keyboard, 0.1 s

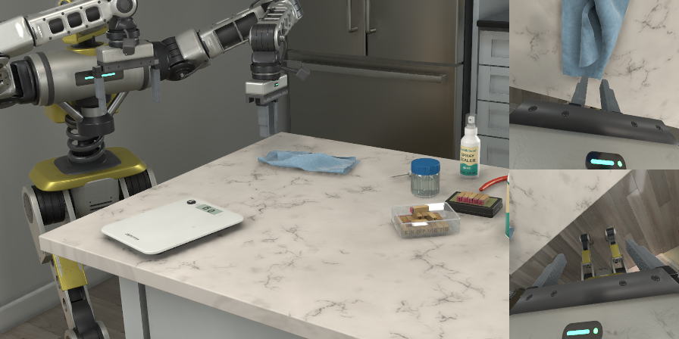R -288 430 1761, 0 100 0, -88 0 -48, 110. L 3 532 1840, -1 100 -3, -50 -3 -87, 23. Camera 1523, -2 32 95, 100 5 0

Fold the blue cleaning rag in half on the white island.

L> d7 r1 w6 k2 j1
